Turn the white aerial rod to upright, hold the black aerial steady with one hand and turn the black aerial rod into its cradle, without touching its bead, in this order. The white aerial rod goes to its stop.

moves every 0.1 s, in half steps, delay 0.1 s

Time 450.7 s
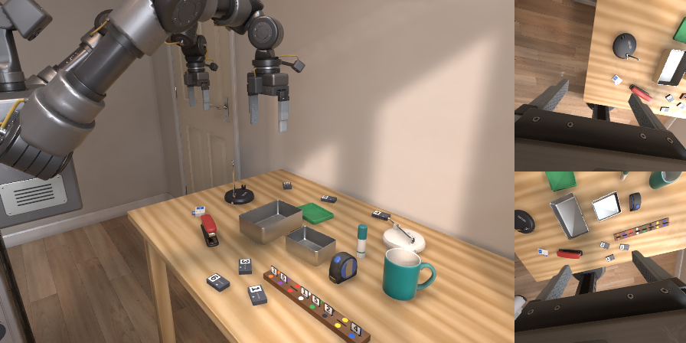C519 R505543466500600500556500417110e462473419 L445548577500600500556500417110e382480564

hold
B500500497
B500500489
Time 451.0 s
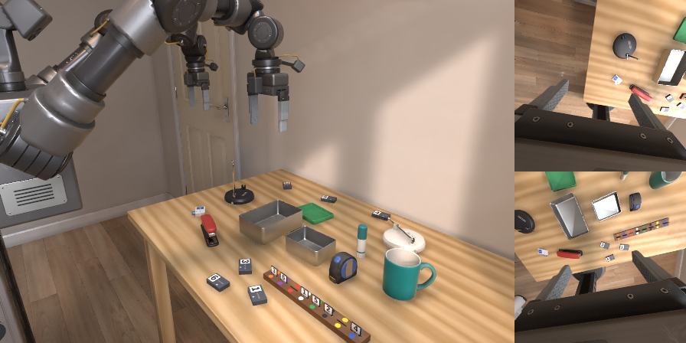C519 R505543466500600500556500417110e462473419 L445548577500600500556500417110e382480564

B500500478
R501500496 B500500466
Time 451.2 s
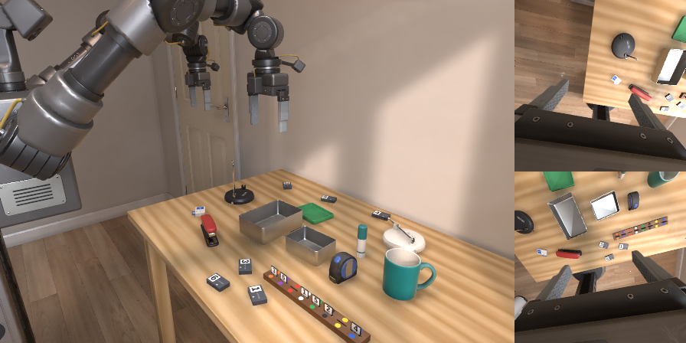C519 R505543463500600500554500416110e462473418 L447548576500600500554500416110e383480563

L503498495 B500500457
R501500494 B500500447
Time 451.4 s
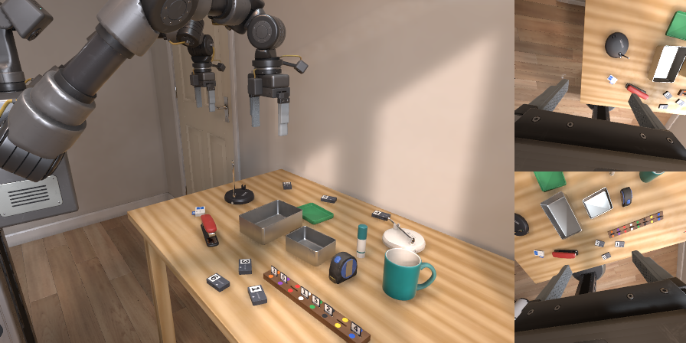C519 R505543454500600500549500413110e460473413 L453548570500600500549500413110e388480561

L501498496 B500500440
L500500498 B500500432
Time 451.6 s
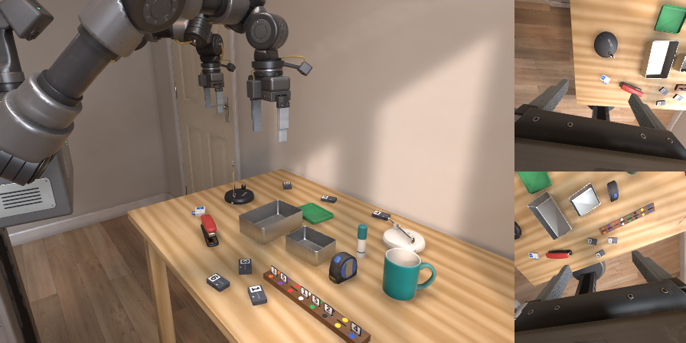C519 R505543440500600500542500409110e456473404 L462548560500600500542500409110e396480557

B500500426
R499500496 B500500423
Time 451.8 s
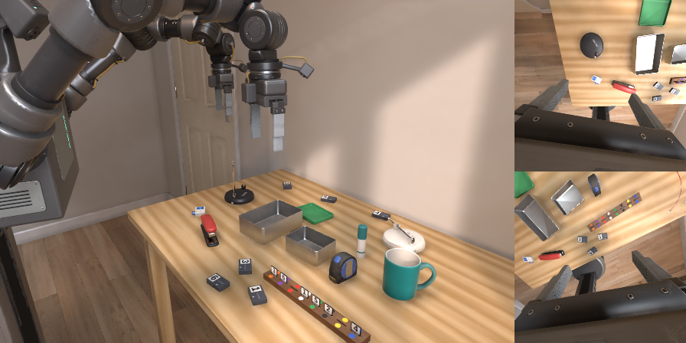C519 R502543424500600500532500405110e450473392 L473548547500600500532500405110e406480551

L499498496 B500500421
L500498498 B500500420
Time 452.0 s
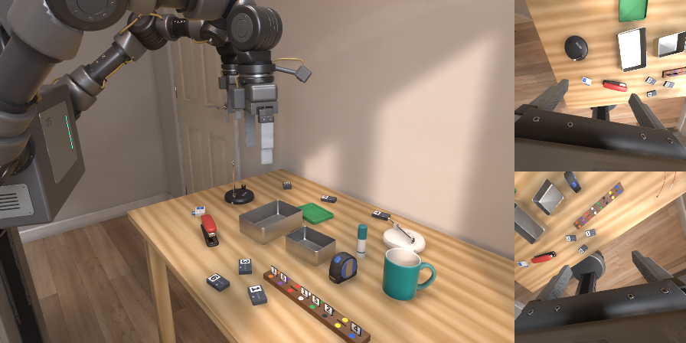C519 R497543405500600500521500402110e442473380 L482548531500600500521500402110e416480543

B500500420
B500500422
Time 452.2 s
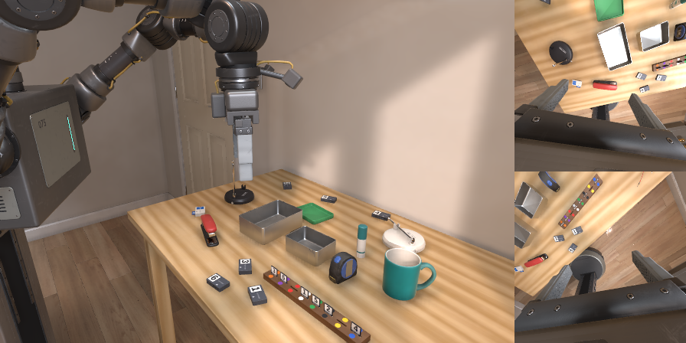C519 R490543387500600500509500400110e432473369 L490548513500600500509500400110e426480533

B500500427
B500500433
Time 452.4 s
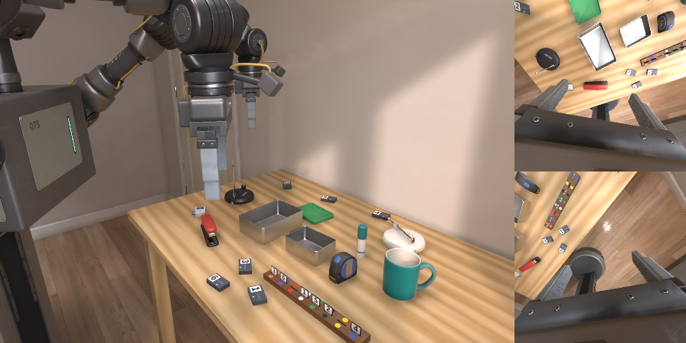C519 R481543370500600500498500400110e421473359 L496548496500600500498500400110e435480523

B500500439
B500500446
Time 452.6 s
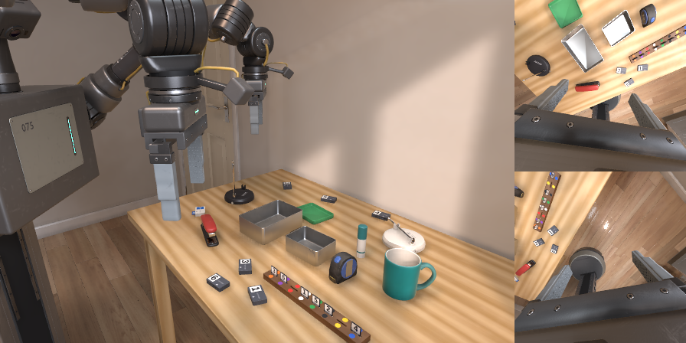C519 R472543357500600500488500401110e411473351 L499548481500600500488500401110e441480513

R501500504 L499500502 B500500456
B500500466
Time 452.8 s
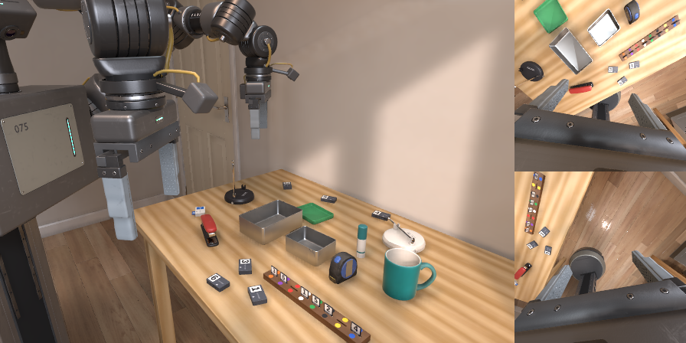C519 R464543347500600500480500402110e402473346 L500548468500600500480500402110e445480505

L501500504 B500500478
R501498504 L501500506 B500500489
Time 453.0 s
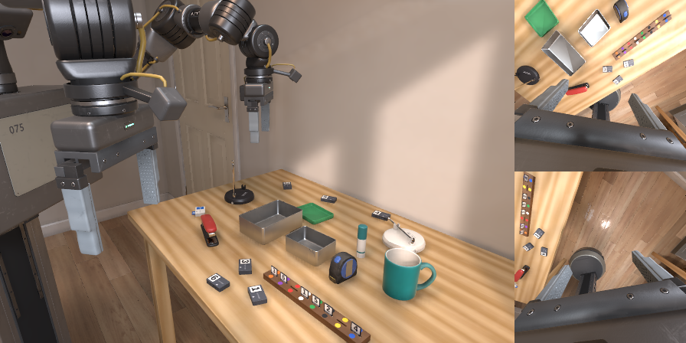C519 R459544342500600500476500403110e396473343 L500548461500600500476500403110e448480499

R503498505 L501500506 B503500497
B511500500
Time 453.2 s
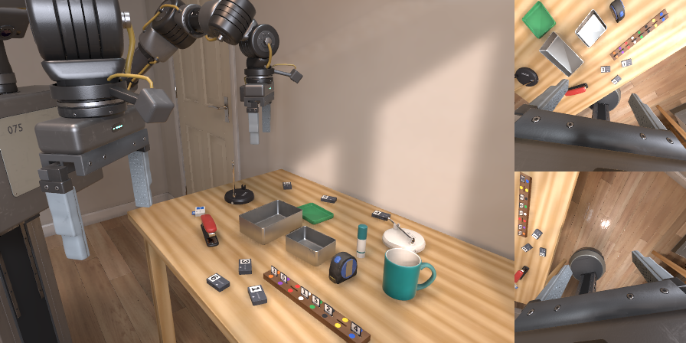C519 R457543341500600500475500403110e394473342 L501548460500600500475500403110e449480497

B522500501
L506504499 B533500501
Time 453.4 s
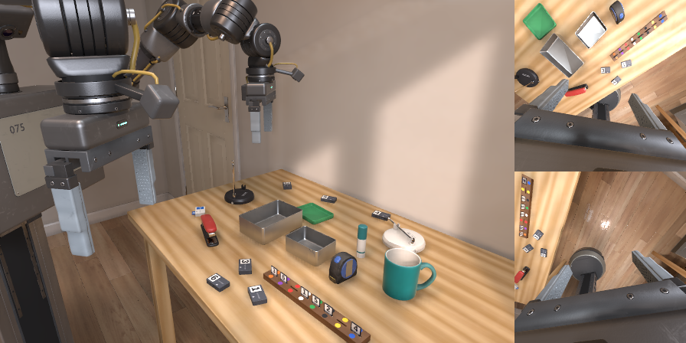C519 R459543341500600500475500403110e396473342 L503547460501600500475500403110e450480497

B543500501
B552500501
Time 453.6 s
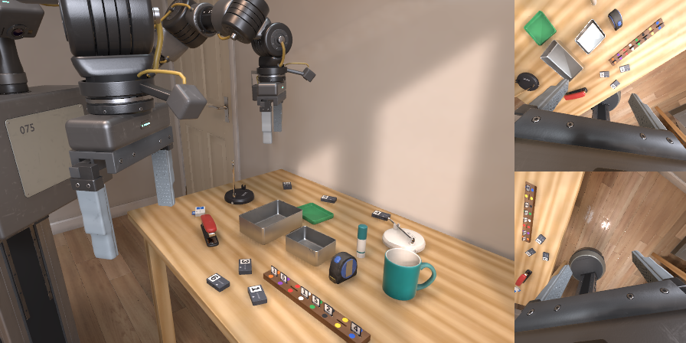C519 R467543339500600500475500403110e402473340 L510548458500600500475500403110e457480496

B558500501
B563500501
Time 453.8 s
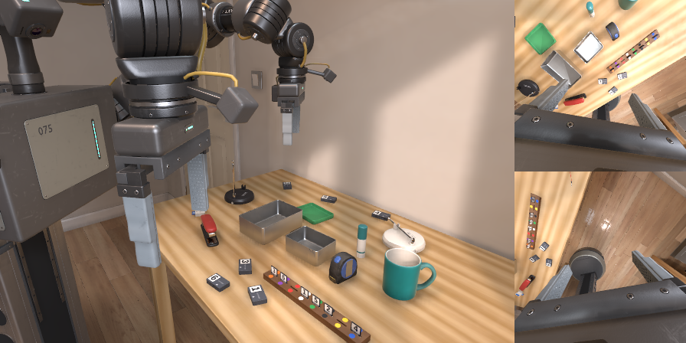C519 R479543336500600500475500403110e413473338 L522548455500600500475500403110e467480493

B566500500
B567500500
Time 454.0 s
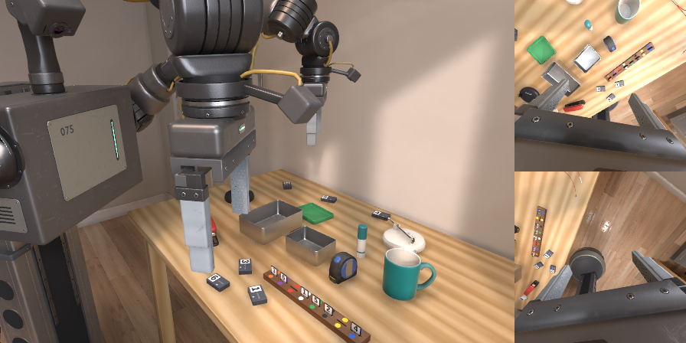C519 R493543333500600500475500403110e426473334 L535548452500600500475500403110e480480490

B567500500
B564500501
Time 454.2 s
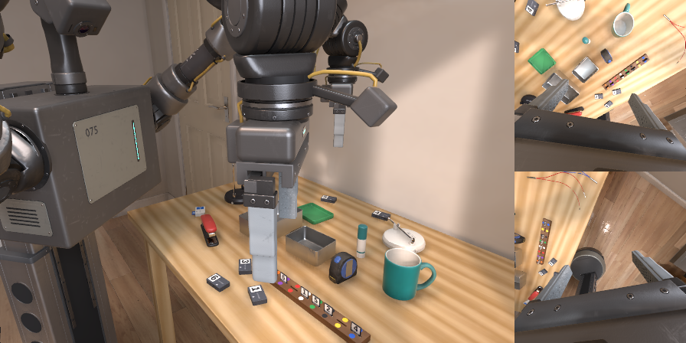C519 R507543329500600500475500403110e440473331 L549548448500600500475500403110e494480487

B558500501
B552500501
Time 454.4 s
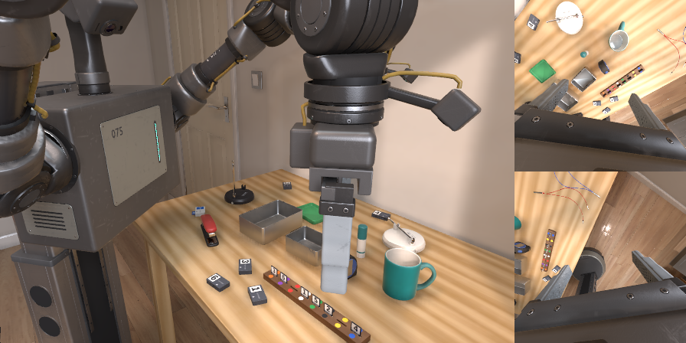C519 R521544325500600500475500403110e453473327 L563548445500600500475500403110e507480483

B544500500
B534500500
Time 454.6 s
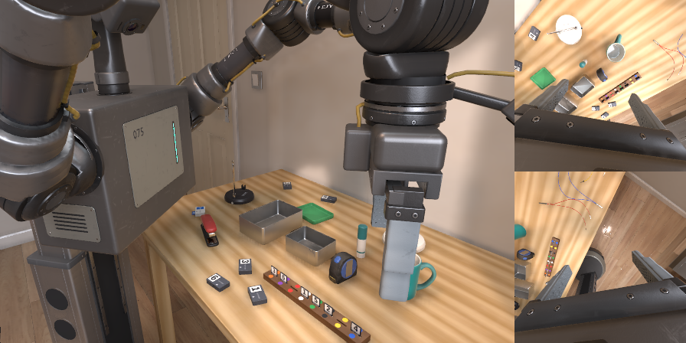C519 R531544323500600500475500403110e465473325 L573548442500600500475500403110e518480480

B523500500
B512500500
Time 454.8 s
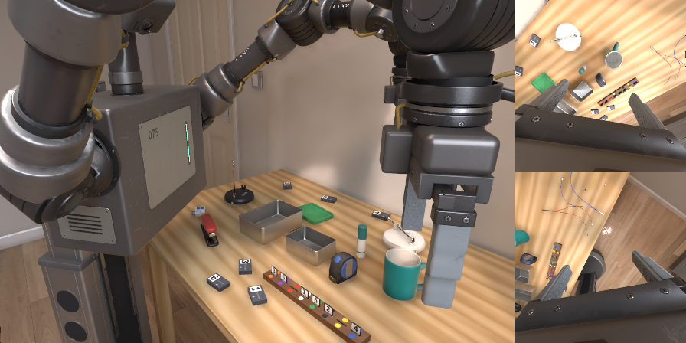C519 R538544321500600500475500403110e472473323 L580549440500600500475500403110e526480478

B503500502
B499500508
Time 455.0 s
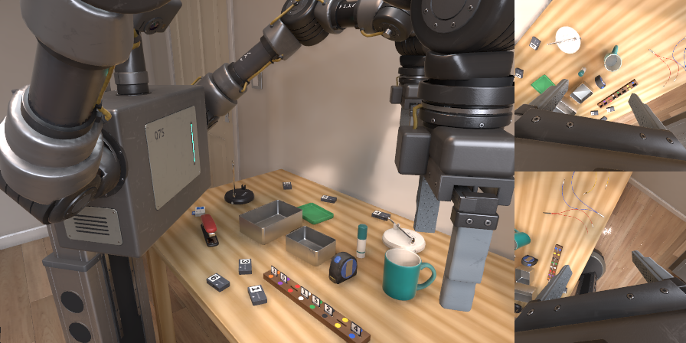C519 R540544321500600500475500403110e475473322 L582549440500600500475500403110e529480478

B499500517
B500500527
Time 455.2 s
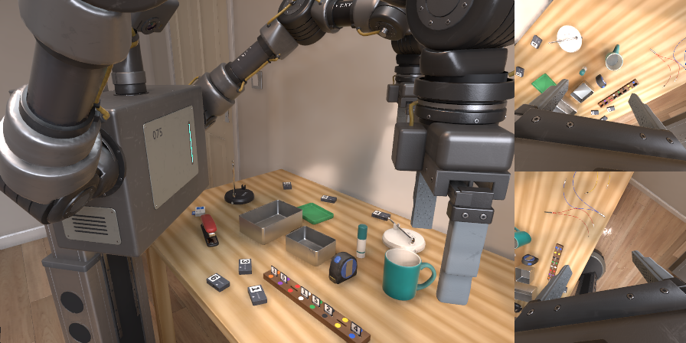C519 R540543323500600500477500403110e476473322 L580548442500600500477500403110e528480479

L505504505 B500500535
R505500505 B500500542
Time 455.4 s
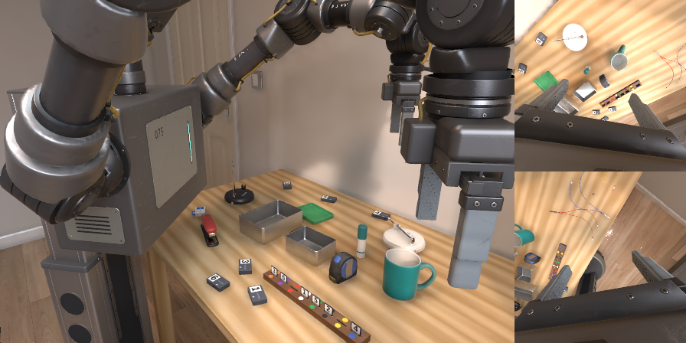C519 R545543328500600500481500402110e480473324 L580548449500600500481500402110e527480483

B500500549
B500500556
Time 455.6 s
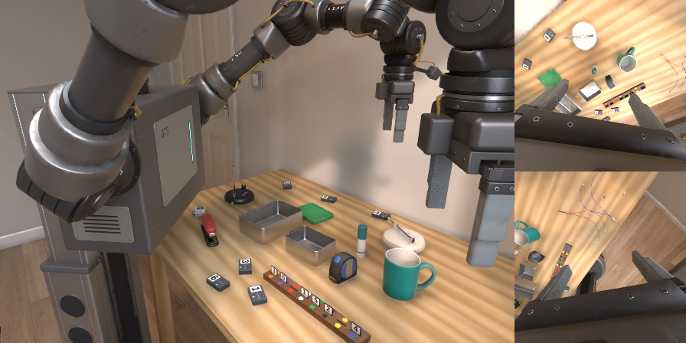C519 R553544337500600500488500401110e487473328 L579548460500600500488500401110e524480489

L499498502 B500500562
R500500502 B500500568
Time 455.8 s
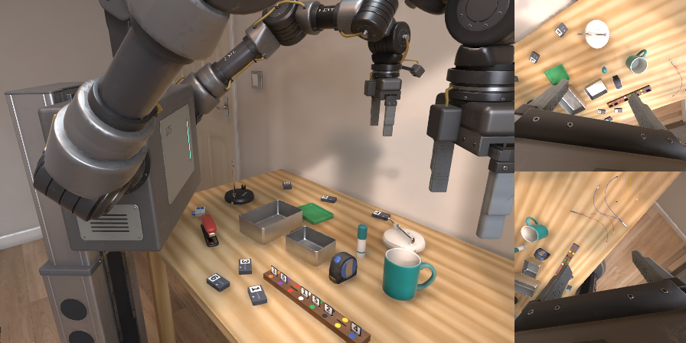C519 R560543348500600500496500400110e496473334 L576548474500600500496500400110e519480497

B500500574
R501500504 B500500577
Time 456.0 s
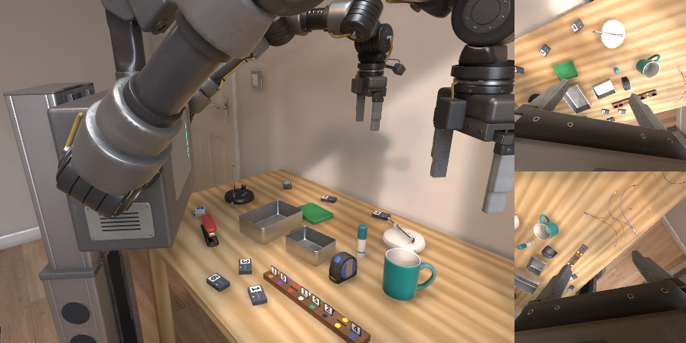C519 R569543363500600500507500400110e505473342 L572548490500600500507500400110e512480507

B500500579
L496498501 B500500581
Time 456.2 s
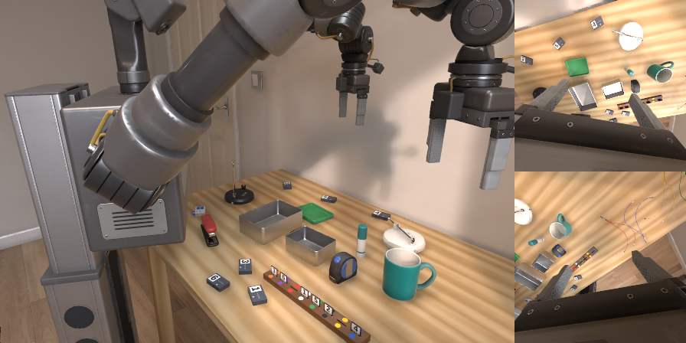C519 R577544381500600500518500402110e516473352 L564548507500600500518500402110e504480517

B500500584
B500500584
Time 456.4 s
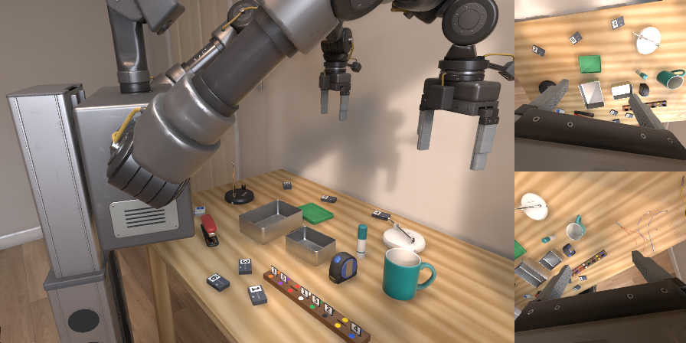C519 R582543400500600500530500405110e525473364 L554548524500600500530500405110e493480526

L499500502 B500500583
B500500582
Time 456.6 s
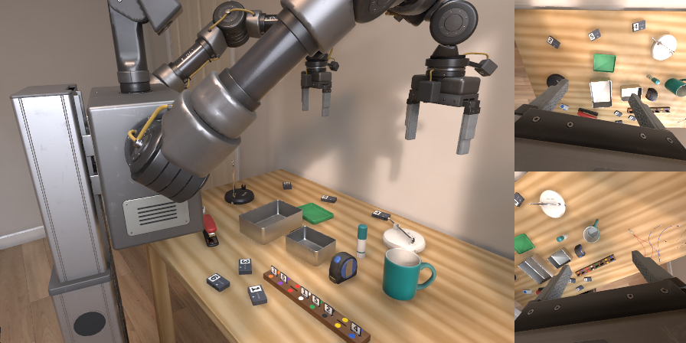C519 R585543421500600500542500409110e533473378 L542548540500600500542500409110e481479534

B500500579
B500500576
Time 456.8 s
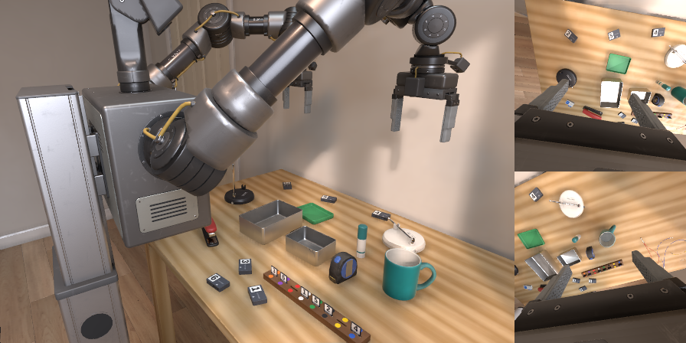C519 R586543441500600500553500415110e540473392 L529548554500600500553500415110e469479541

B500500572
L501500498 B500500567
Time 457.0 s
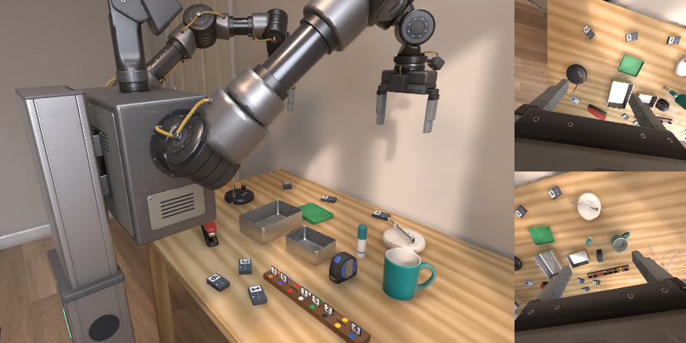C519 R584543459500600500562500422110e544473406 L515548565500600500562500422110e456480545

B500500562
R500500498 B500500555
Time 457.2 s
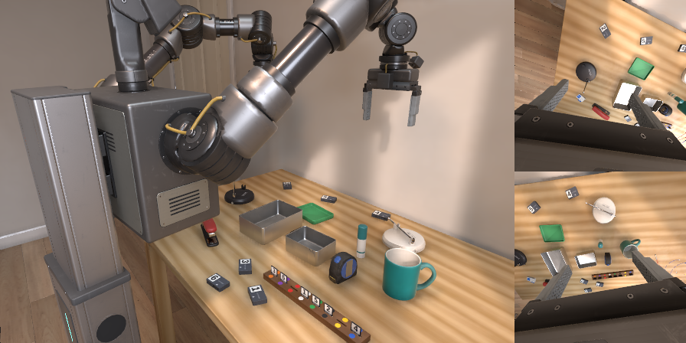C519 R581543475500600500569500428110e547473418 L502548573500600500569500428110e445480548

B500500548
B500500540
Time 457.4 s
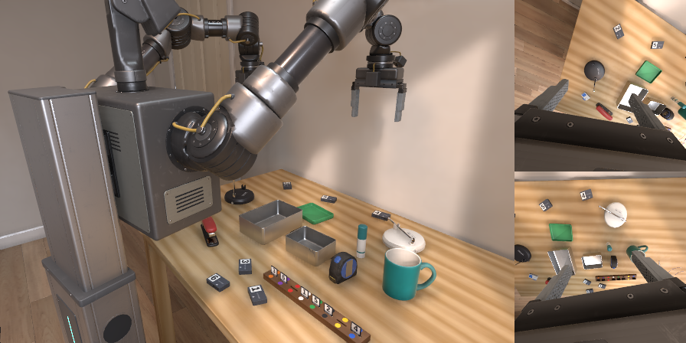C519 R577543487500600500575500434110e548473429 L490548579500600500575500434110e435480550

R501500496 L501498498 B500500533
B500500525
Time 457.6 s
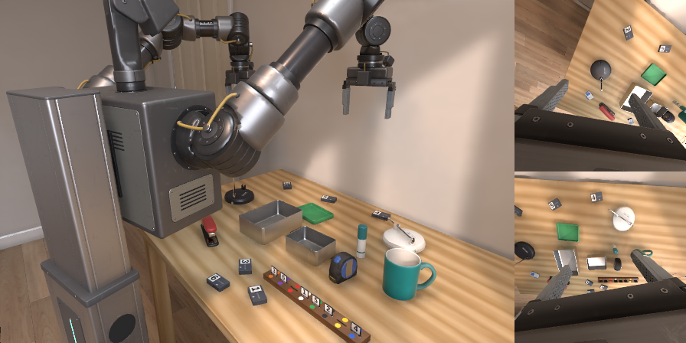C519 R574543496500600500579500438110e548473436 L482548583500600500579500438110e428480550

B500500516
R501500496 L503500497
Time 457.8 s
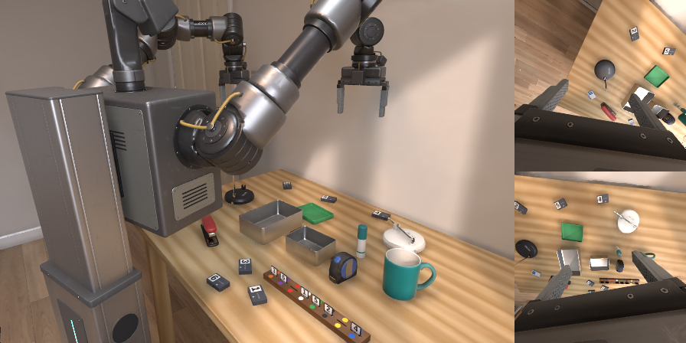C519 R572543501500600500581500441110e548473441 L477548585500600500581500441110e424480550

hold
hold
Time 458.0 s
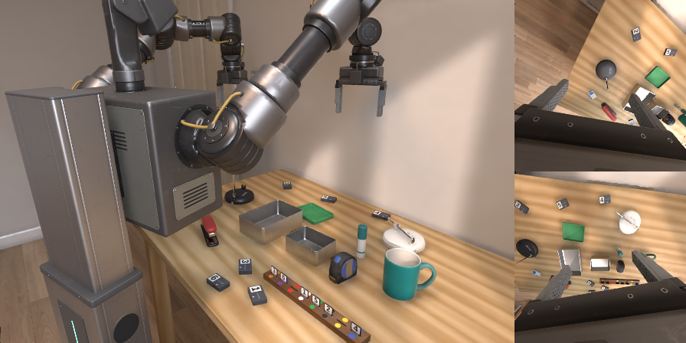C519 R572543502500600500581500441110e548473443 L476548585500600500581500441110e422480550

R502500500
hold
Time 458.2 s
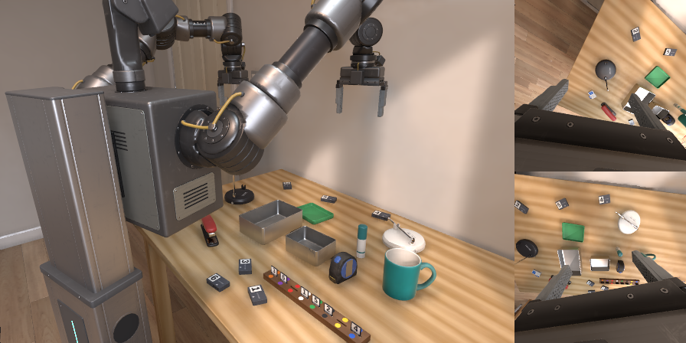C519 R572544501500600500581500441110e548473442 L477548585500600500581500441110e423480550

hold
hold
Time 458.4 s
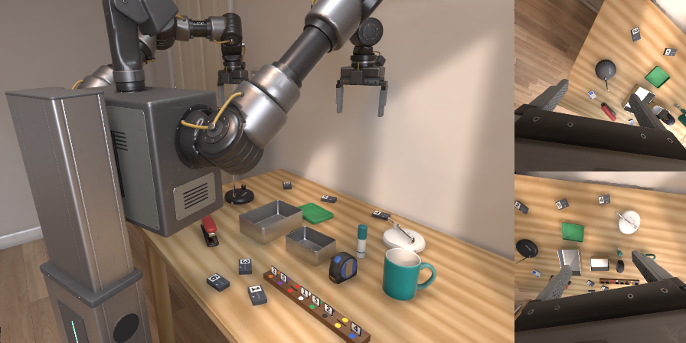C519 R572543501500600500581500441110e548473442 L477548585500600500581500441110e423480550

hold
R512504497500492500460
